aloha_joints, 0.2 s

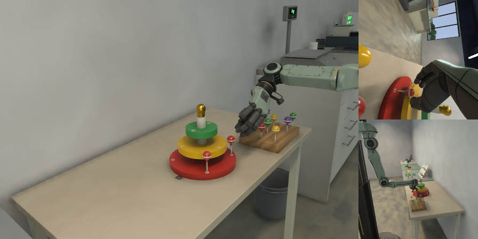R joints -14 4 85 59 -87 -145, 462 299 125, 40 59 -70, -79 61 7, 38, tips 19 27 148, 31 85 150, 8 85 149, -14 48 79. Torso joints 823. Camera -224 1068 547, 76 -55 -35, -60 -80 -6
[-0.244, 0.077, 1.478, 1.022, -1.511, -2.531, 0.33, 0.019, 0.027, 0.148, 0.031, 0.085, 0.150, 0.008, 0.085, 0.149, -0.014, 0.048, 0.079, 0.823]

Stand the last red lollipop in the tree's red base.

[-0.246, 0.007, 1.680, 0.931, -1.531, -2.397, 0.35, 0.019, 0.027, 0.148, 0.030, 0.086, 0.150, 0.008, 0.087, 0.149, -0.014, 0.048, 0.080, 0.823]
